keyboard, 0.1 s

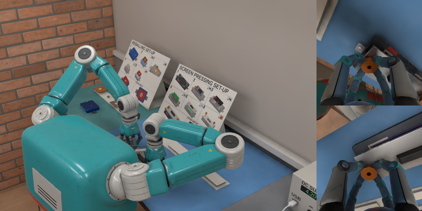R -33 885 1121, -1 100 0, 61 1 79, 26, tips 0 -20 122, 19 0 122, 0 19 122, -20 0 122. L -140 881 1290, 0 100 0, 90 0 43, 25, tips 0 19 123, 20 0 123, 0 -19 122, -20 0 123. Base. Camera 938, -1 47 88, 100 3 0

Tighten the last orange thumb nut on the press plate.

R> e13 x15 index -1 0 0 L> e12 x14
